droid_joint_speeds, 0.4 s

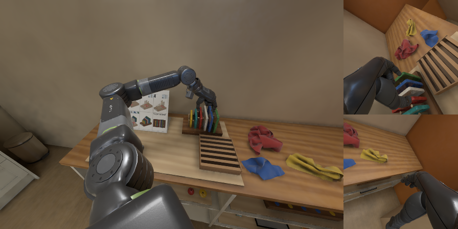R joints 111 49 -92 108 -106 79 -119, 502 -189 312, 0 0 -100, 100 0 0, 96, tips 15 -12 123, 21 106 124, 4 106 125, -13 107 122, -28 104 102. L joints 107 86 -95 104 97 -59 -25, 454 427 268, 18 15 -97, -78 63 -5, 36, tips 15 -12 125, 15 -82 125, 6 -43 74, -10 -40 66, -21 -39 59. Torso joints 326. Base. Head 60 36. Camera 45 77 612, 40 70 -59, 86 -51 -2

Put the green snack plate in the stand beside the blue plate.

[0.00, 0.00, 0.00, 0.00, 0.00, 0.00, 0.00, 0.00, 0.000, 0.000, 0.000, 0.000, 0.000, 0.000, 0.000, 0.000, 0.000, 0.000, 0.000, 0.000, 0.000, 0.000, 0.000, 0.00, 0.04, 0.02, 0.06, -0.01, -0.02, 0.02, 0.63, 0.000, 0.000, 0.000, 0.000, 0.000, 0.000, 0.000, 0.000, 0.000, 0.000, 0.000, 0.000, 0.000, 0.000, 0.000, 0.000, 0.000, 0.000, 0.000, 0.00, 0.00]
